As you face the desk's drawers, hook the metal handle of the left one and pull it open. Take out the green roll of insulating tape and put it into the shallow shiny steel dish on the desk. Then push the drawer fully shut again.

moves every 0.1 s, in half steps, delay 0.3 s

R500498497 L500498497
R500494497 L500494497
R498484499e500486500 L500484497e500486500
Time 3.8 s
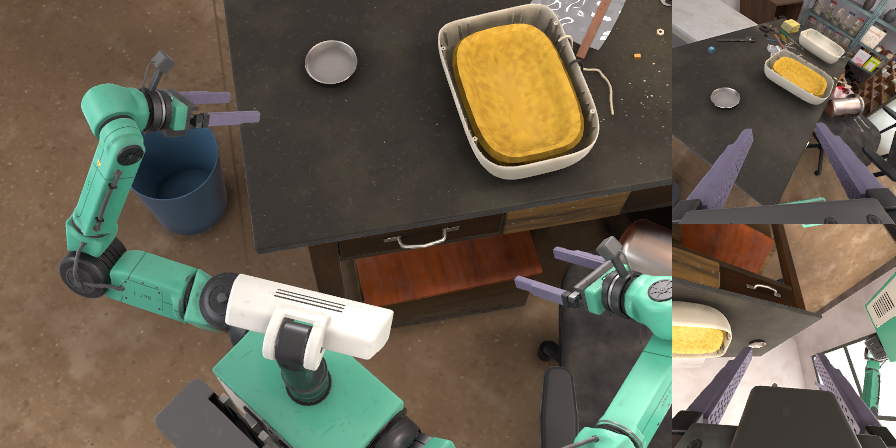C565 R557835386438560551426476437080e554804295 L440817453574557537563462433080e375845395

R498470499e500470500 L498470499e500470497
R500458497e500458500 L498458499e500458500
R500448497e499454502 L498446496e502454507
R500444497e499454502 L500444497e503452510
R498450499e499456502 L500452497e502454504
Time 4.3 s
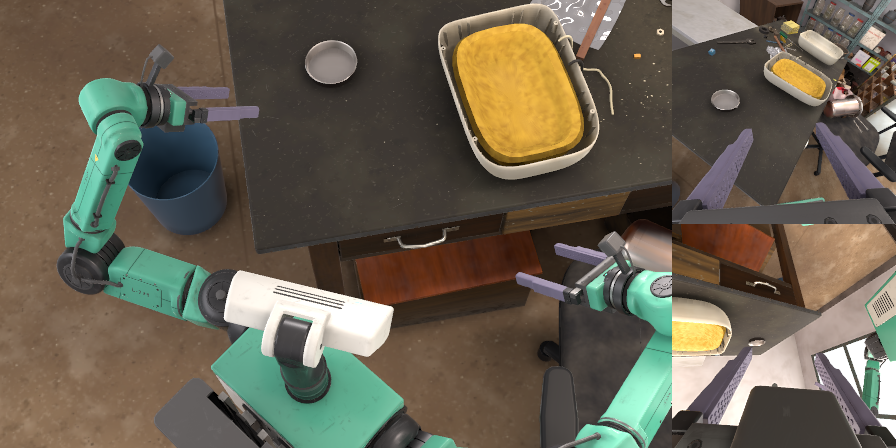C565 R557831386438560551426476438080e553801295 L440813453574557537563462433080e376841396

R498458499e500458500 L498458499e500458500
R500460497e500458500 L498458499e500460497
R500460497e501460498 L500458497e500460497
R500458497e500458500 L500458497e498458499
R498458499e500458500 L500458497e498458499
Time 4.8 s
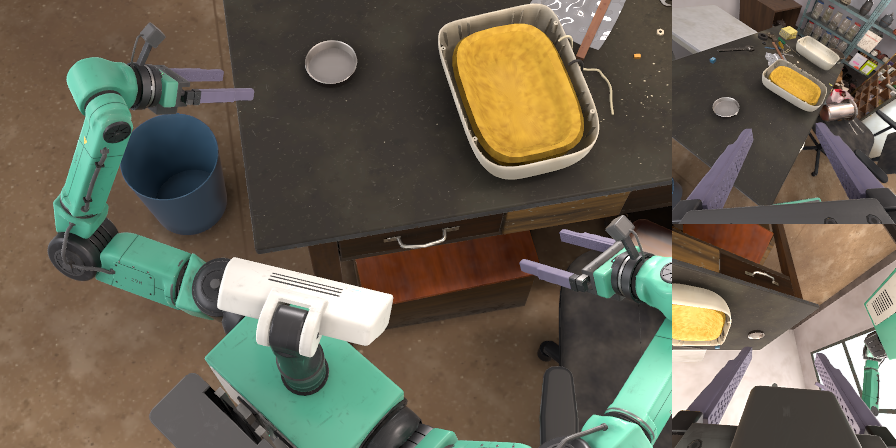C565 R557818386438560551426476438080e553789295 L440800453574557537563462433080e376829397

R498456499e500458500 L500456497e500458500
R500456497e500458500 L500456497e500458500
R500464497e501460498 L498464499e498462493
R500478497e502468497 L500478497e496472489
hold
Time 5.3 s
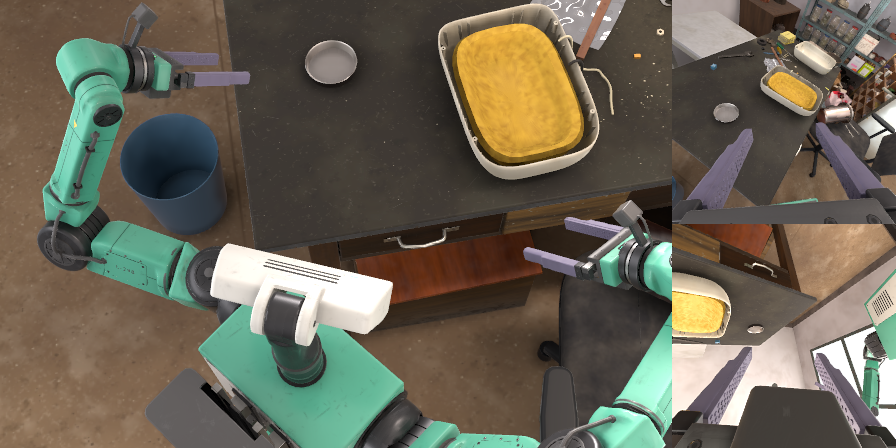C565 R557807386438560551426476438080e553778295 L441788453574557537563462433080e376818397

hold
L498498499
R498496499
hold
R495504494502498497460
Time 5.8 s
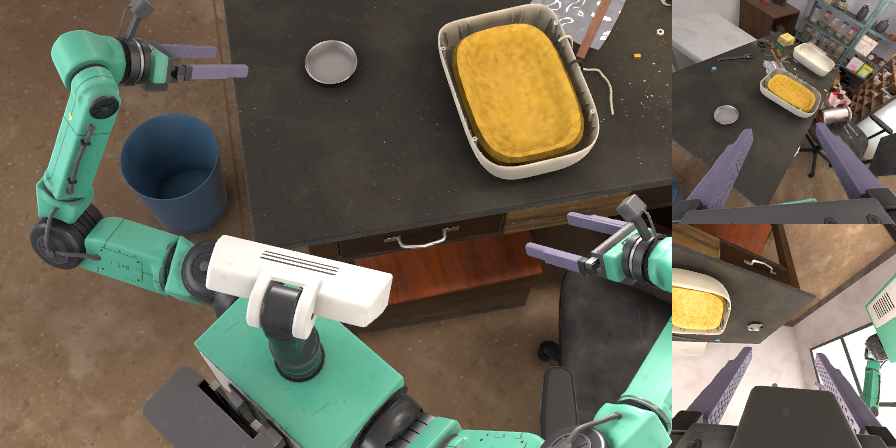C565 R557803386438560551426476438080e554771295 L441785453574557537563462433080e375812395

R487522485506494492460
R475544476510492487460
R467566464513490480460
R462580458517490475500 L507502498
R459586458520490475500e496558426 L524514505502500504500
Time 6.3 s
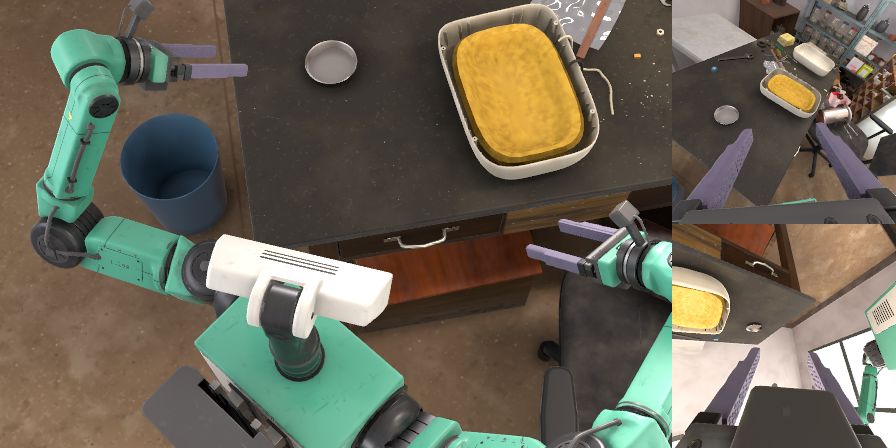C565 R555806385439561551427481435045e554772292 L440785453574557537563462433080e375812395

R460590464518490476500e496564434 L540526513502500507500
R464594472518492476500e494566442 L553534520501500508500
R463594482519490479500e494558455 L557540521501498508500
R463596492517488481500e498542476 L558542519501498508500
R464598500516488479500 L557542518501500508500
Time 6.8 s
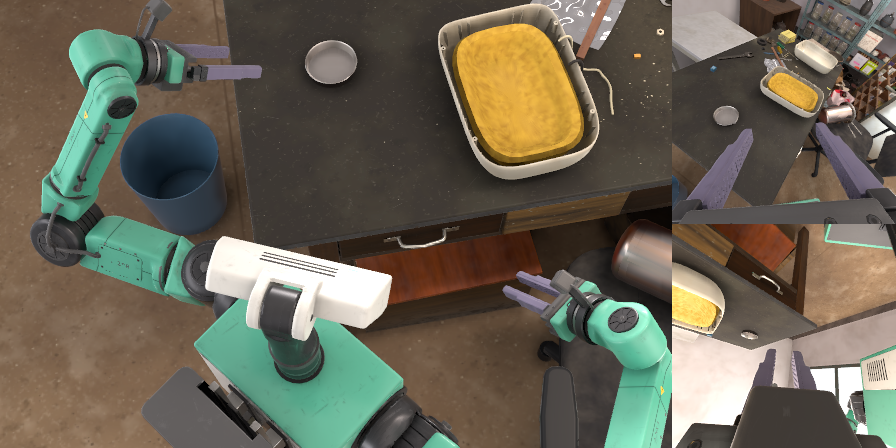C565 R545829375448564557431508428020e553786274 L446789455572559537564464432080e376812396

R466596512515486481500 L555544520501500508500
R469592521513484483500 L554544519503500510500
R475584529513484487500 L549542515503502510500
R482578537511484489500e514666528 L546540513502502507500
R486578545510484487500 L546542513502502507500
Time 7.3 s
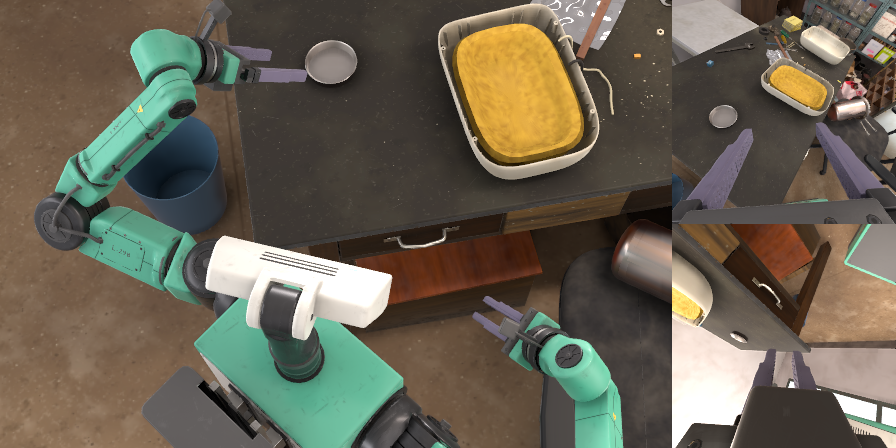C565 R536855376453563561443532424020e555799268 L462801461566565538567470432080e378809401

R480578555511480486500 L549548512501502508500
R478578564511476486500 L549550512502500507500
R479576570511474486500 L549552512502500507500
R481572571511474486500 L548552509502502507500
R484568573513474487500 L548554507502502507500
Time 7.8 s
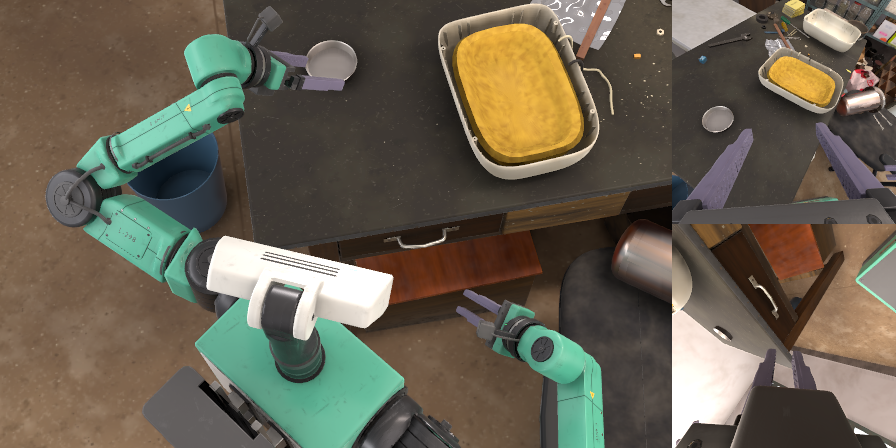C565 R531877388449562560461546420020e558837278 L475813465561570537568477431080e382807409

R487566576513474487500 L548554504504502505500
R489564577514474485500 L547554501504502505500
R489562577513474483500 L544556499502502504500
R491558577513474483500 L544556496502502504500
R494546564512478484500 L539552495502502504500
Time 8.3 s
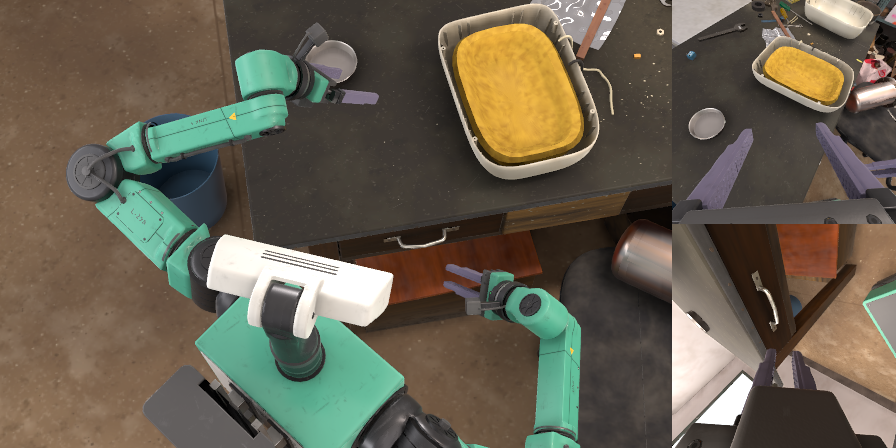C565 R526896409442562553488558419020e553855303 L489828468557573538569483429080e388808417

R497532546510484487500 L532544494
R500516523 L519524495
R501504506
R501498498501500498500
hold
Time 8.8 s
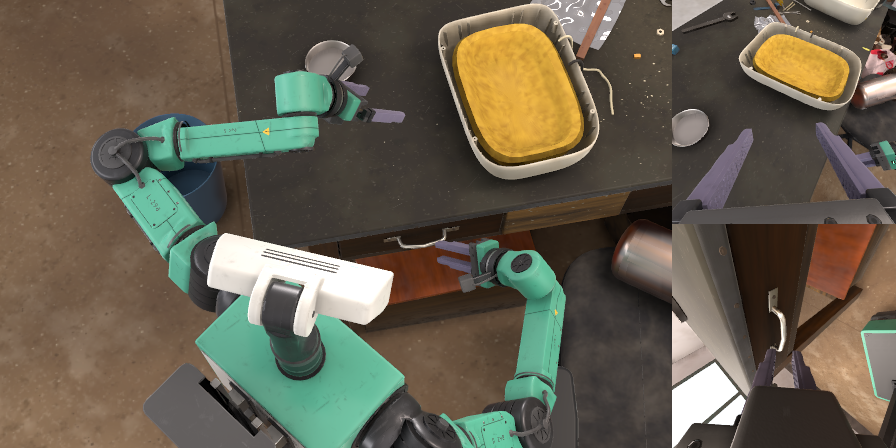C565 R524909426439564547511565425020e547858327 L499842468555575537568486428080e395812424

hold
hold
hold
R501498496 L501496496
R501496496 L499496494502500501500
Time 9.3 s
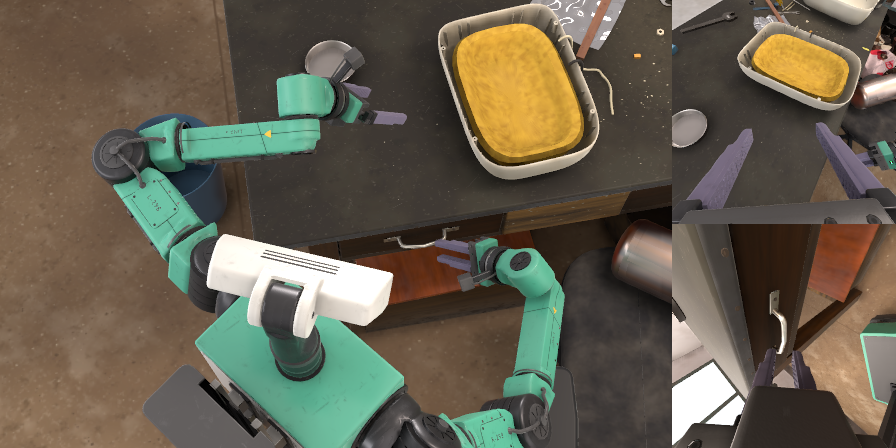C565 R524909426440565547512566425020e546858328 L499842467555574538568486428080e396812425

R501496496
L500496497
hold
hold
R485514509
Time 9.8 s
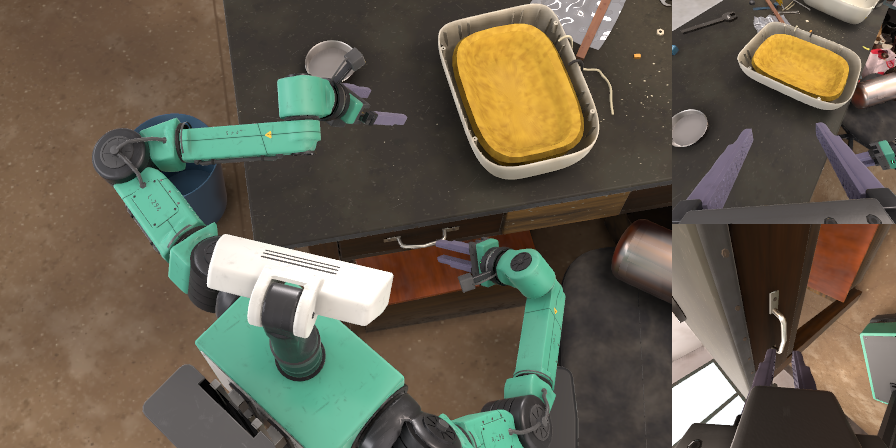C565 R524909426440565547512566425020e547858328 L499842467555574538568487428080e396812425

R474528520
R468534528
R469534527
R471530521
R479520514
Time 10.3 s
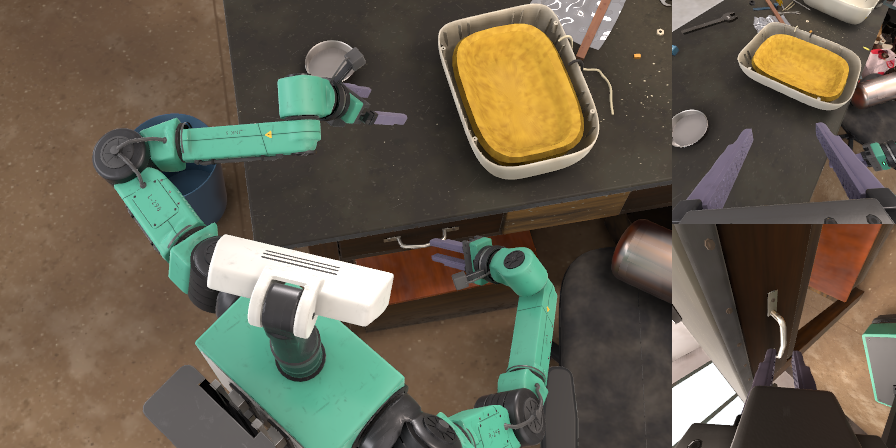C565 R521913429439564547512566426020e544859331 L499842467555574538568487428080e396812425

R491510505
R497502500
hold
hold
R500498497500500500480
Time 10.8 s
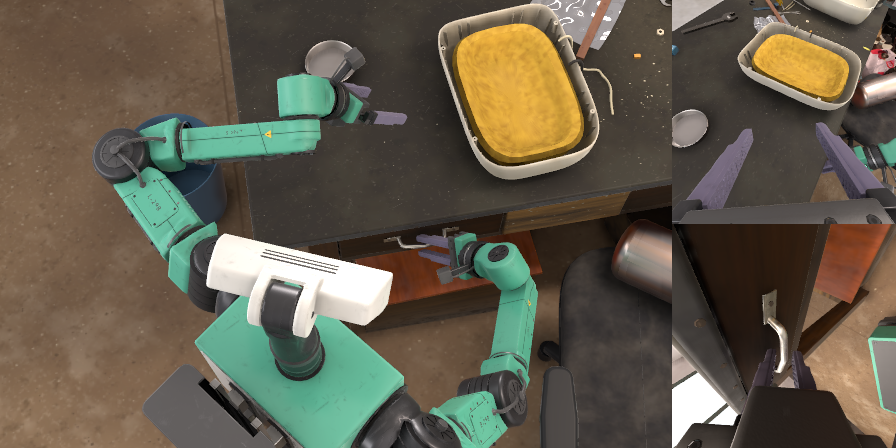C565 R515919433440564547512566425020e538859338 L499842467555574538568486428080e396812425

hold
hold
hold
R502498494 L502502497
R504498478 L510518493500500503500
R507498455 L521538486502500504500
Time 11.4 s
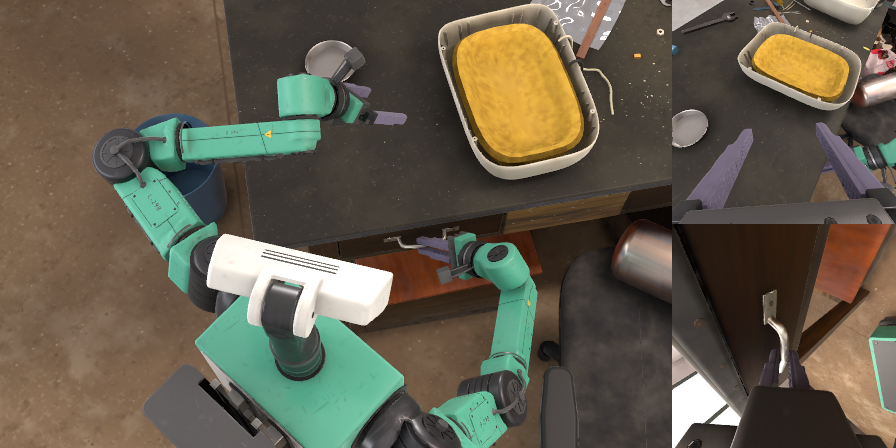C565 R515919434440564547512566425010e538859338 L499842467555574538568486428080e396812425

R512498429 L532558474504500505500
R514500410500498500500 L541572466504500505500
R516500397 L543578457504500505500
R517500392 L541578450504500505500
R517500392 L537576442505502504500
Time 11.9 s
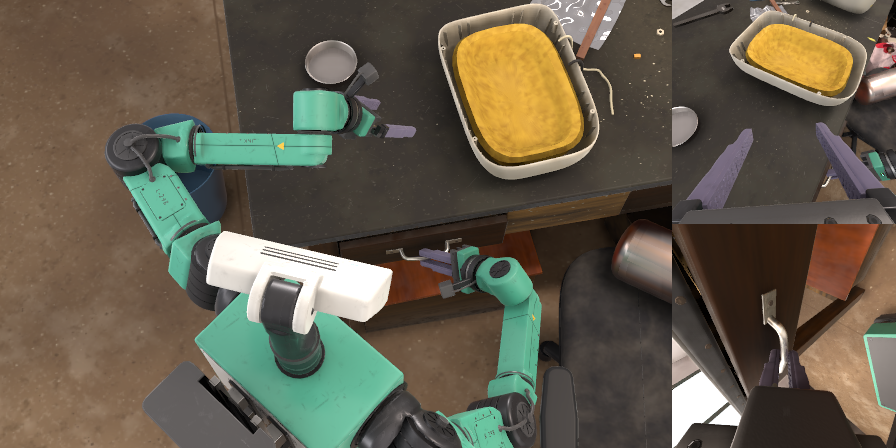C565 R516919425440564548511566426010e542862329 L504852465553576539568489428080e399815427

R517500392 L532572436e538540509
R517500389 L528566428504500501500e535540507
R517500389 L521562423504500501500
R516500391 L514560420506502499500
R516500394 L508560418506500499500
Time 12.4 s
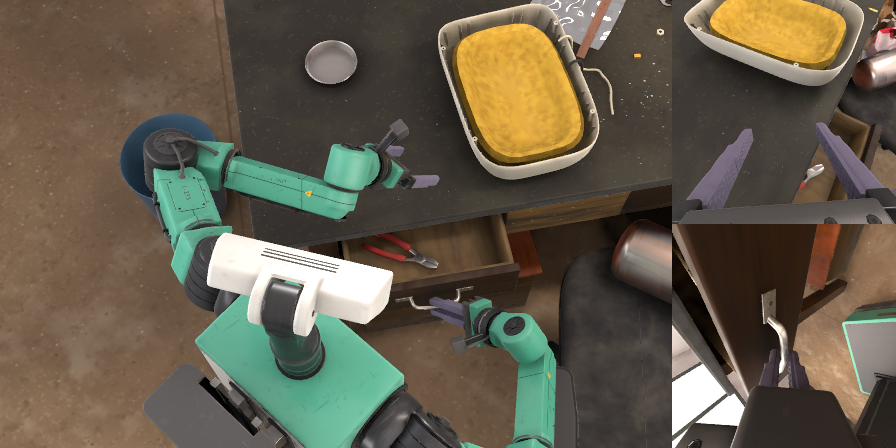C565 R521919398440564549510566426010e547861303 L514873451550576540568494427080e410826432

R515500398 L499558416506500499500
R514500407 L491556417504500501500
R512500426 L482554418504500501500
R509500446 L476550423503500502500
R504500468 L473538436503502502500
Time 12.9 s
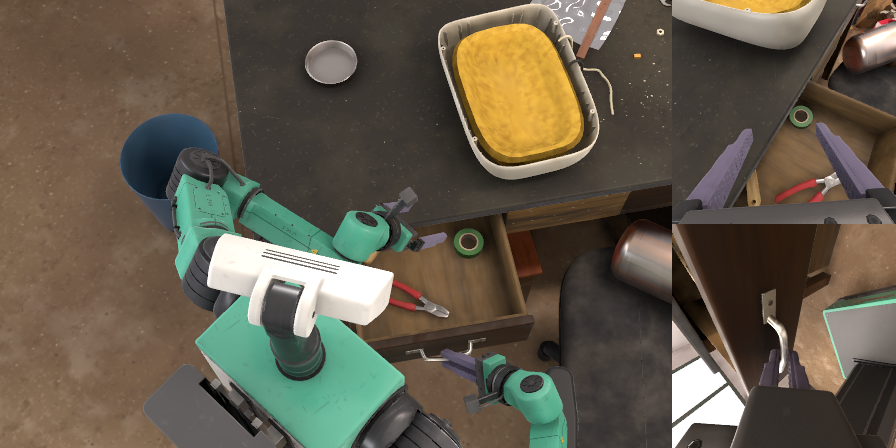C565 R525919373440563549510566426010e548852280 L517890429550574544568497427080e418839430

L477526455
L485514476
hold
hold
hold
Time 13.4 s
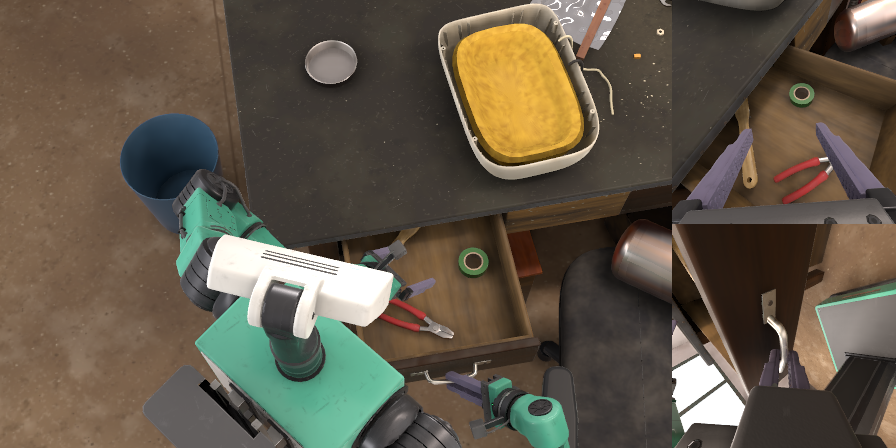C565 R526919364440563549510566426010e548846273 L511900413550574545568500426080e420849425

hold
L519502505501500498500
L541506512504500495500
L564514519508500493500
L576522526509498492500
L580530527507498490500
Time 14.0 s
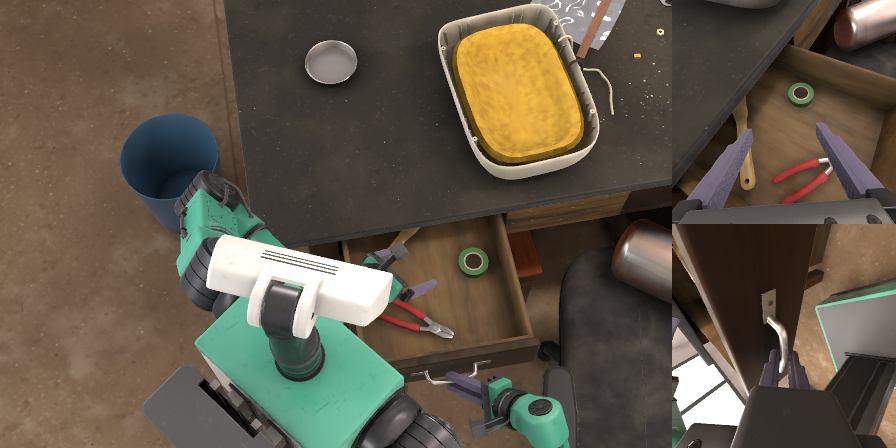C565 R526919364440564548510566426010e548846274 L513901414550573546568500426080e421849425

L576536526507500490500
L559532518506500492500
L541524512505500494500
L521512506
hold
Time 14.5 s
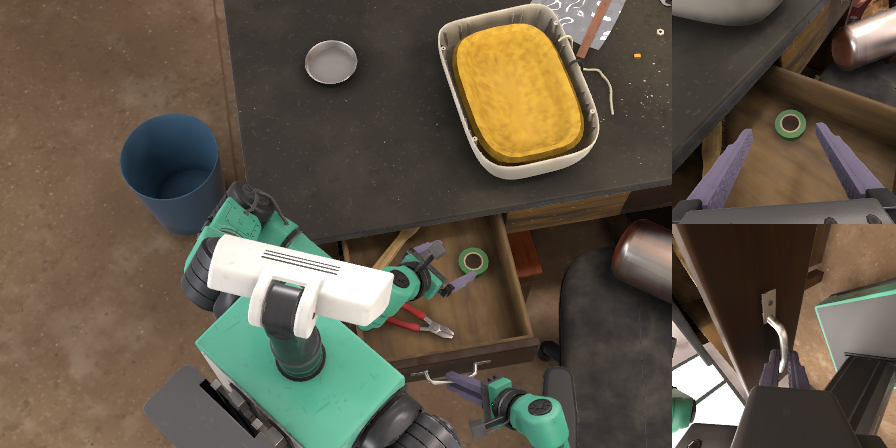C565 R526919364440564548510566426010e548846273 L533909421554566552569500427080e435855422

hold
hold
hold
L508522506
L516548515
L519558517
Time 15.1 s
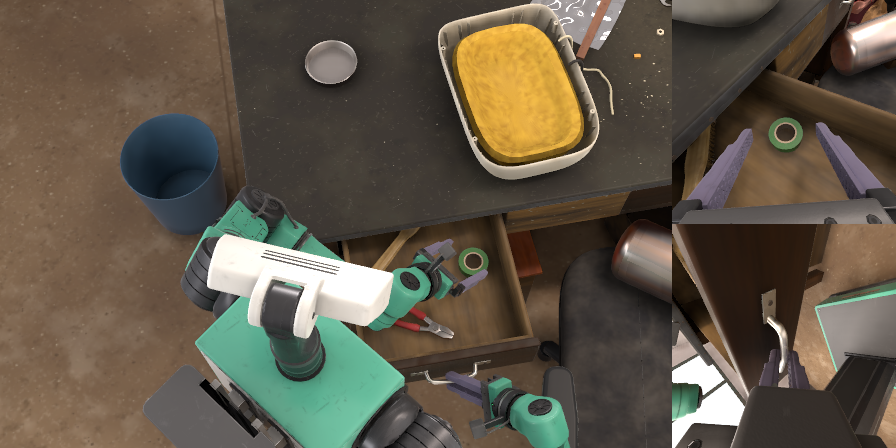C565 R526919364440564548510566426010e548846273 L537912422556564552569500427080e439857420

L518556516
L514546511
L511532509
L505516504
hold
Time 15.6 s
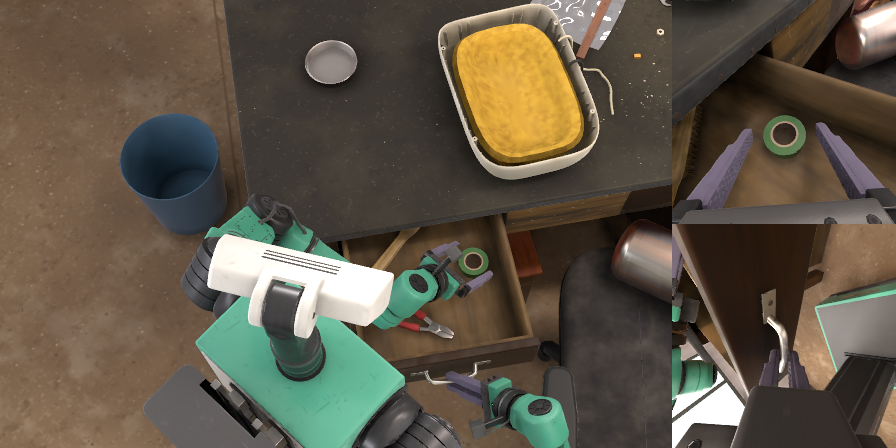C565 R526919364440564548510566426010e548846273 L541923426556564553569500427080e443859417

hold
hold
L500498500500500500460
L500498500500500500460
L498498499501500498460
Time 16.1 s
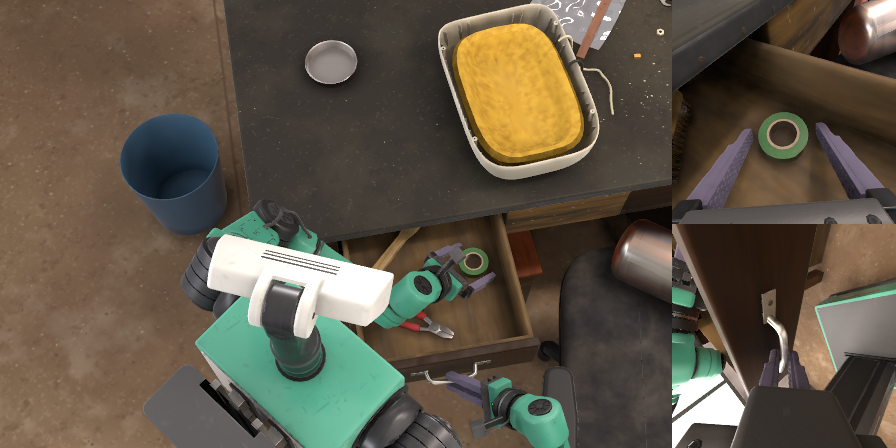C565 R526919364440564548510566426010e548846273 L543928427556564552569500427080e445860415

L498498499501500498490
L498494499500500500490
L498474499500500500490e499488514
L494448501
L485422503502494501500
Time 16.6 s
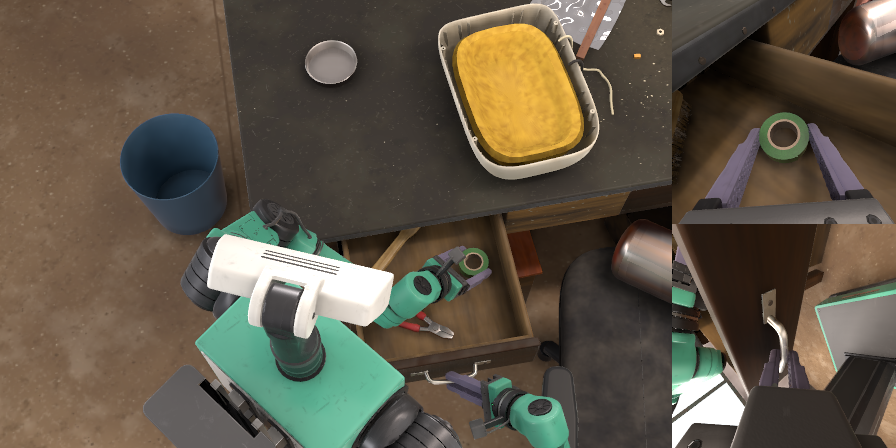C565 R526919364440564548510566426010e548846273 L543928427556564553569500427058e445860415

L477402507502490501500
L471394508500488500500
L466394512500486500500
L460398522502484501500
L455406536502482501500
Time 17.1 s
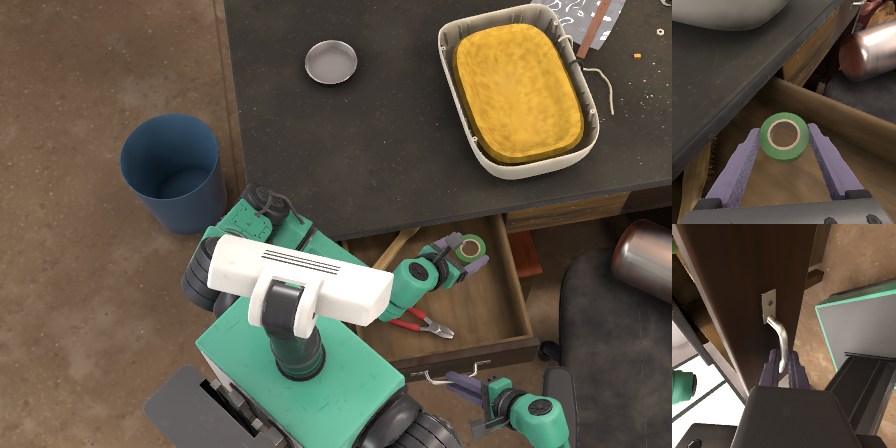C565 R526919364440564548510566426010e548846273 L539910428554564555571500430058e442856421

L447426555500482500500
L441446573501484498500
L437468588503484500500
L438484594502486501500
L440492595500486500500
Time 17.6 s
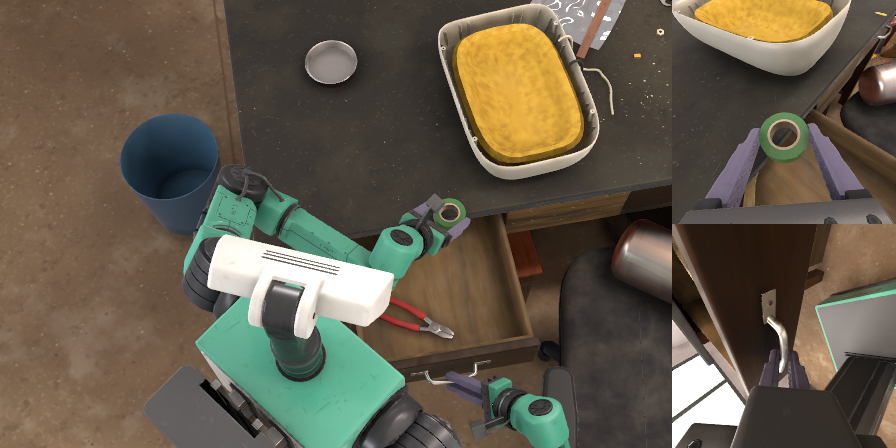C565 R526919364440563548510566426010e548846273 L528887438545565561581500441058e434849427

L441494593500486500500
L441496593500488500500
L441496593501488498500
L439494592501486498500
L439494592502486501500
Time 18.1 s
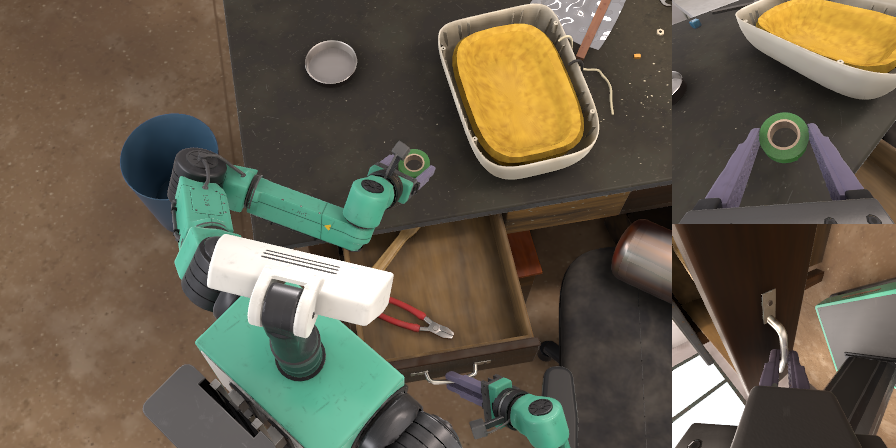C565 R526919364440563548510566426010e548846273 L512884464537565567587500451058e418839430

L439494592502488501500
L439494592500488500500
L439494592500488500500
L439494592501488498500
L439494592503486500500
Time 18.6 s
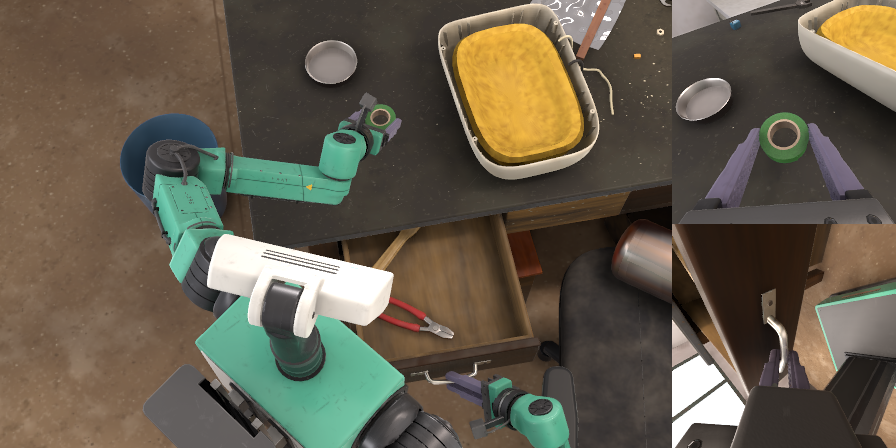C565 R526919364440563548510566426010e548846273 L496883489529564571592500462058e408831430

L441496590502486501500
L445502589500488500500e517496511
L449508587500492500500e521504509
L458514571502494501500e525514507
L471518548e524514505
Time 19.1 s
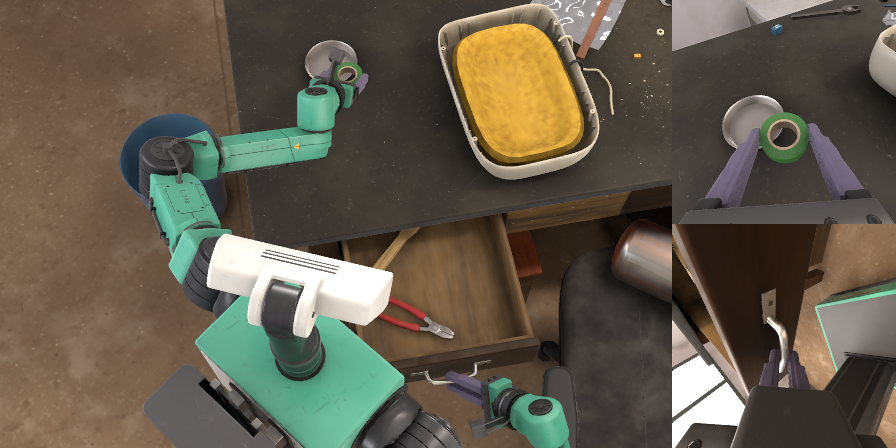C565 R526919364440564548510566426010e548846273 L480883515521564574596500473058e407828430

L487510523
L496502505
L501498496
hold
hold
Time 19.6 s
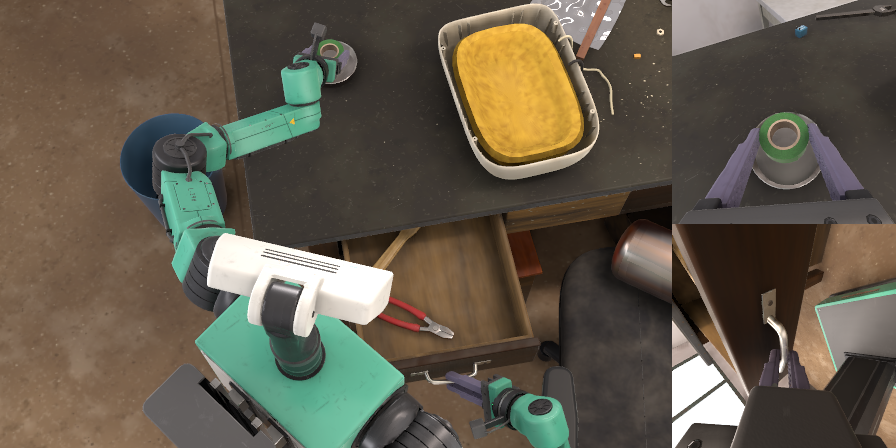C565 R526919364440564548510566426010e548846273 L472887530518564574597500477058e412830432

hold
L501510498
L501522498
L500526497
L500526497
L502526497
L500524497
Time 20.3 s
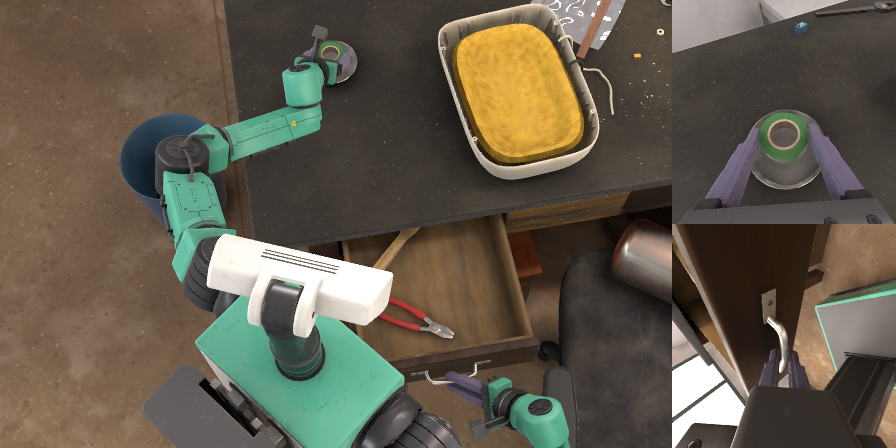C565 R526919364440564548510566426010e548846273 L472890530518564574597500477058e413831432

L500512497
hold
hold
L500500497500500500510
L500500497500500500508
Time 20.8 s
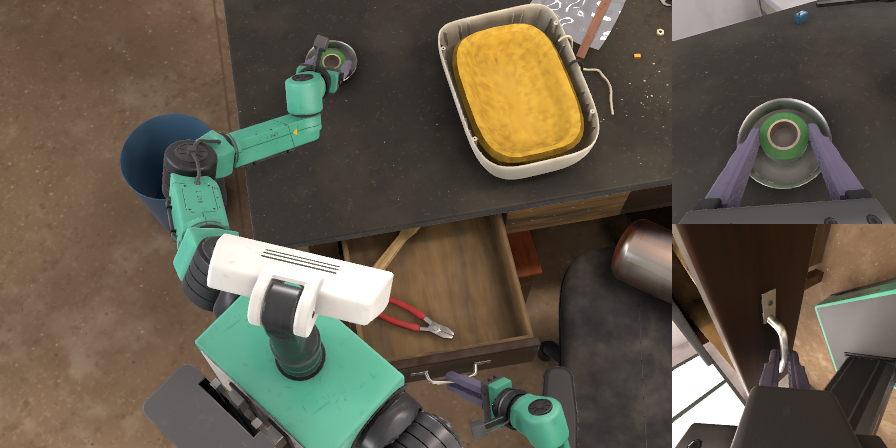C565 R526919364440564548510566426010e548846273 L472896530518564575597500477058e415834431

hold
hold
L498488493
L495470486
R498500503 L494450478
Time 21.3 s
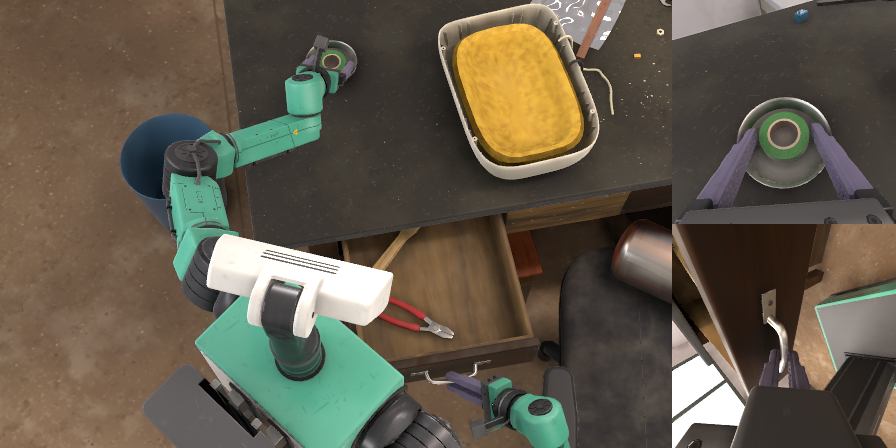C565 R526919364440564548510566426010e548846273 L472896530518564574597500477068e416835431

R496500522 L493438470
R492500550 L492432464
R487500579 L490428460
R484500596 L490434464
R482500605 L492450471
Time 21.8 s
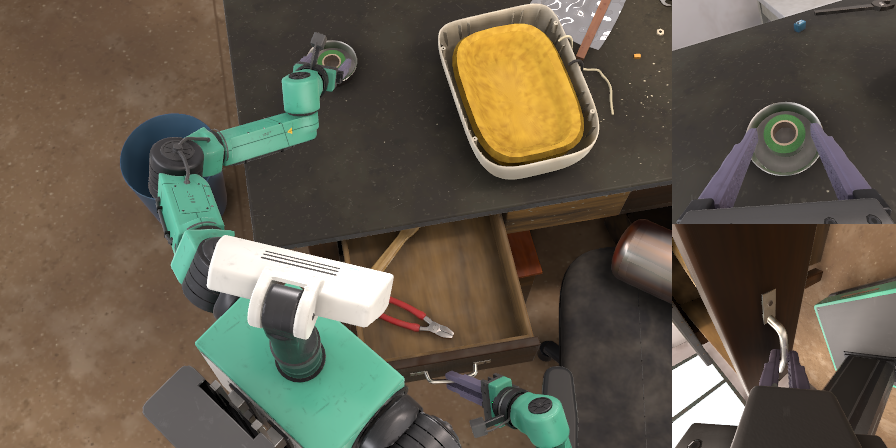C565 R526919365439564547511565425010e548847275 L471887525518564575597500476066e409830431

R483500608 L495468481
R483500608 L496484492
R483500608
R483500608
R484500609
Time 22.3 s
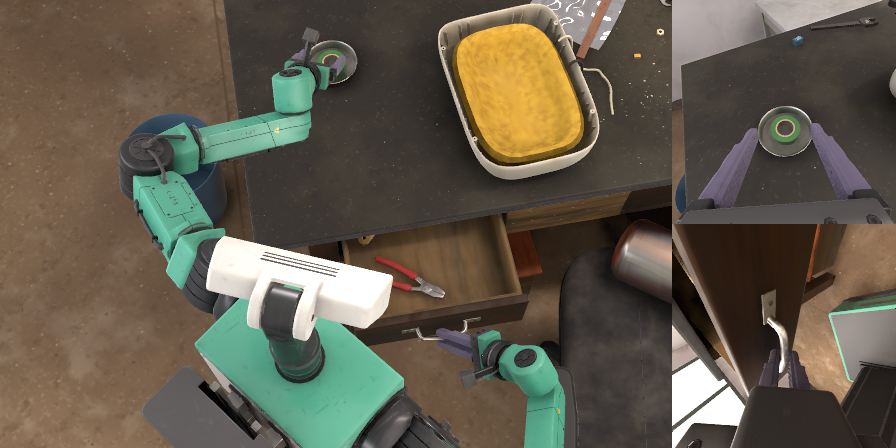C565 R522919388439564547511565425010e548858293 L469873516518564575597500477066e401821428

R484500606
R484498599
R487498586
R490498568
R493498552
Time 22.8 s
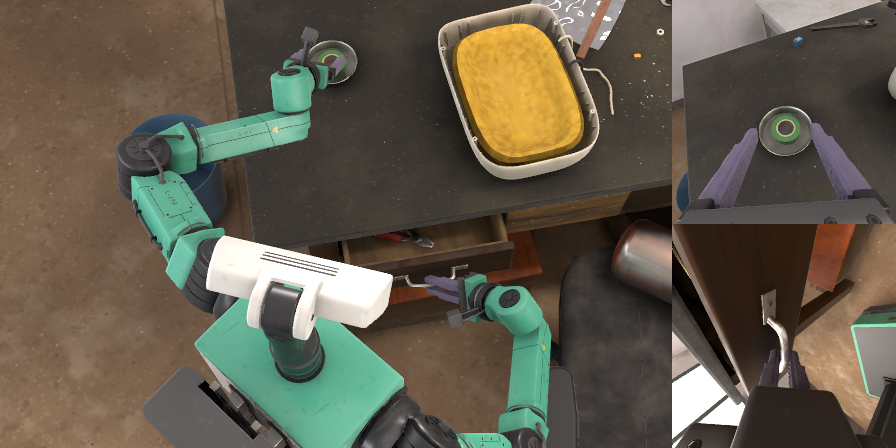C565 R518919415439564547511565425010e544862319 L469872516518564575597500477066e400821427

R496498542
R496498535
R498498526
hold
R501498508
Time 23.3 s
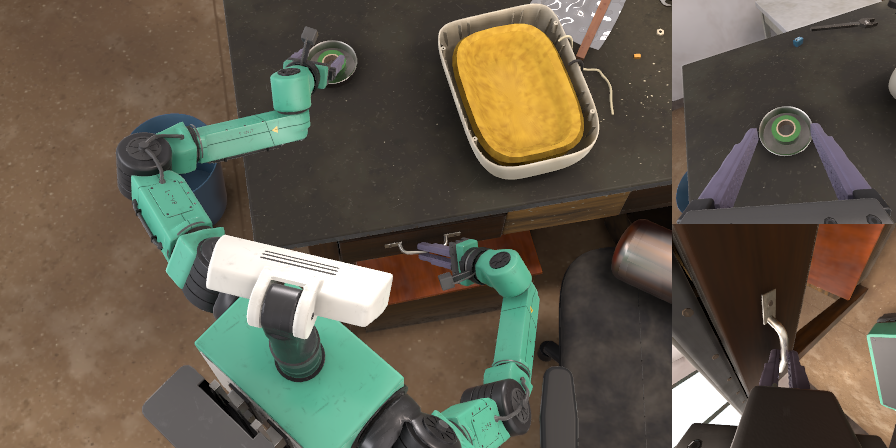C565 R515919431439564547511565425010e539859336 L469872516518564575597500477066e400821427

hold
hold
hold
hold
L500502503
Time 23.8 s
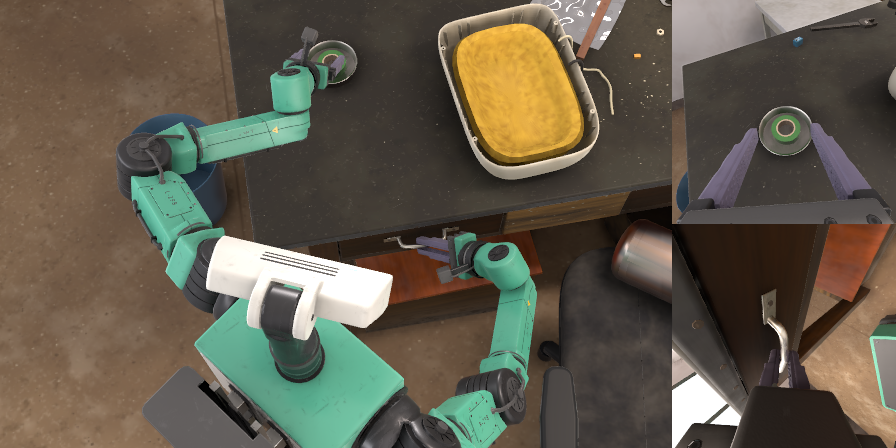C565 R515919434439564547511565425010e538858339 L469872516518564575597500477066e400821427

hold
hold
hold
R501498508502500497510
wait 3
R505492496
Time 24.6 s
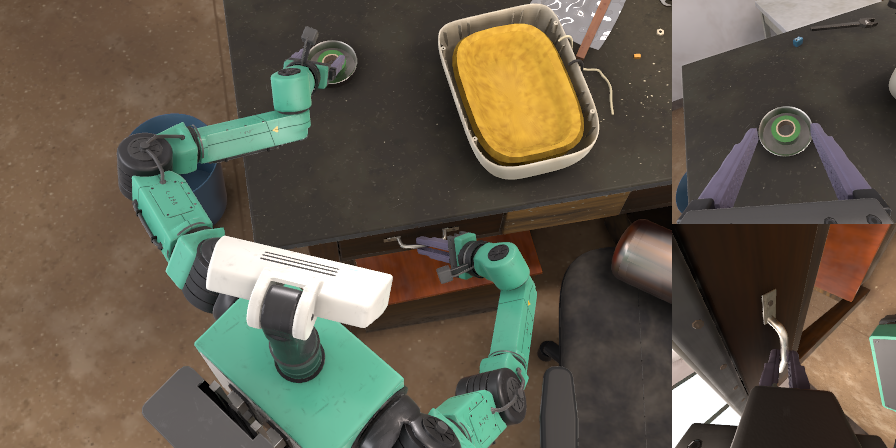C565 R515919434439564547511565425017e538858339 L469872517518564575597500477066e400821428

R519478485
R529468472
R531464466
R522470471
R509486485
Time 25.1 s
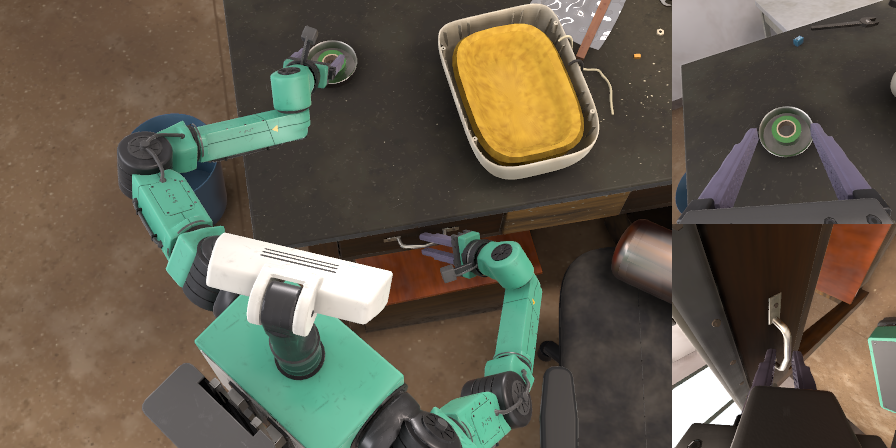C565 R518916433440565547512566425020e540858337 L469873517518564574597500477066e400821428

hold
hold
hold
hold
R503490482500500500540 L500496497501500498513
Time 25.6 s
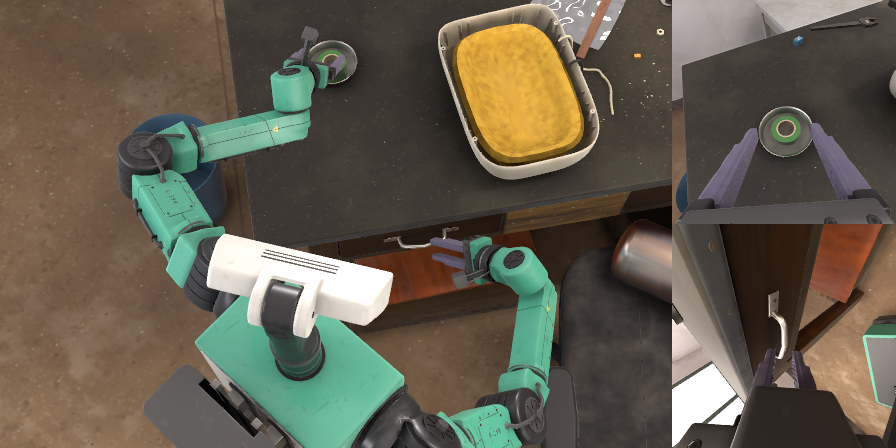C565 R521912428440564547512566426020e545858330 L469873517518564574597500477066e400821427

R507484465500500500540
R509478446500500500540
R509474439500500500540
R507476445
R506482459e505502464
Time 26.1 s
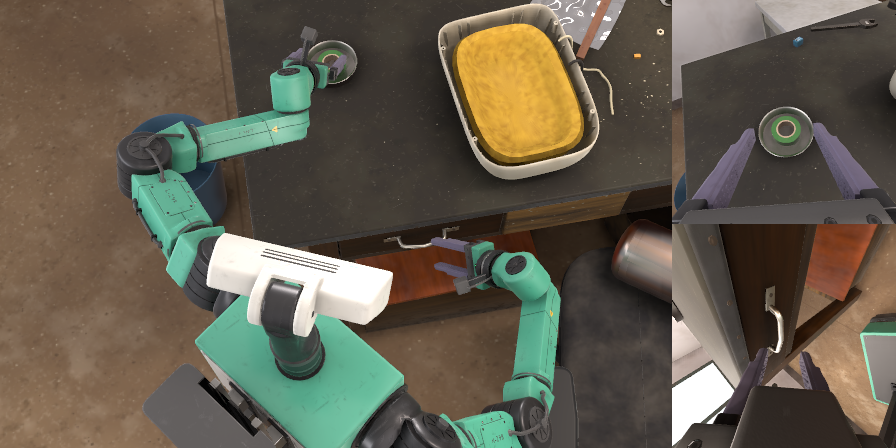C565 R522910424440565547512566425055e547858327 L469873517518564575597500477079e400821427

R501490478e499504482
hold
hold
R501498498
hold
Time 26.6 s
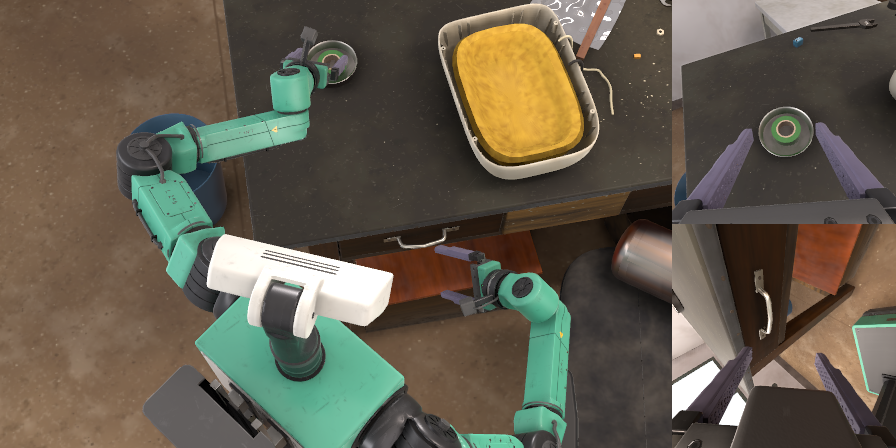C565 R524906413440565547512565425080e550859314 L469873517518564575597500477079e400821427

hold
L501496496
L499496494
hold
hold
hold
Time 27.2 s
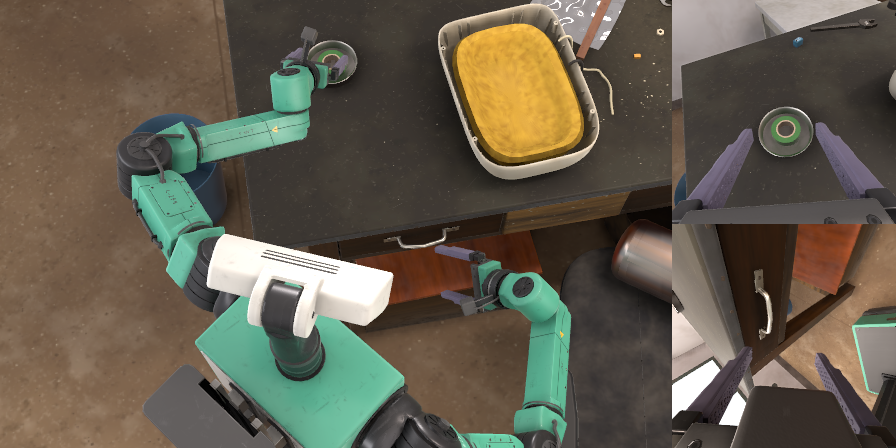C565 R524906414440565547512565425080e550859314 L469872517518564575597500477079e400821427

hold
hold
hold
hold
hold
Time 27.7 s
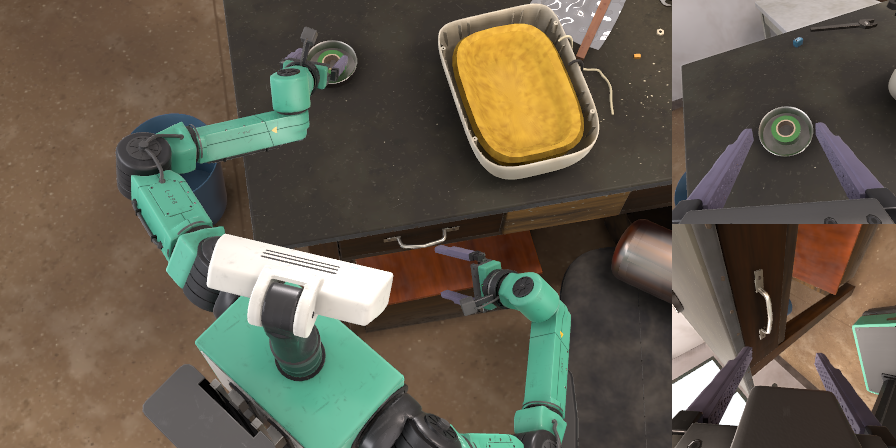C565 R524906414440565547512565425080e550859314 L469872517518564575597500477079e400821427

hold
hold
hold
